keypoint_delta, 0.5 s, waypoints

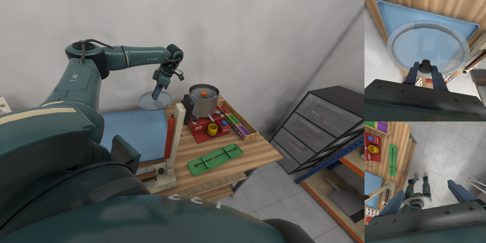R 365 34 58, 0 100 0, 77 0 -63, 110. L -137 319 543, -50 86 -8, 16 0 -99, 32. Base. Head 39 43. Camera 1420, 0 68 73, 100 0 0

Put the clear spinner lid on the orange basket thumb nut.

R500500500 L581455509496500614532500545 B500500500 E500500
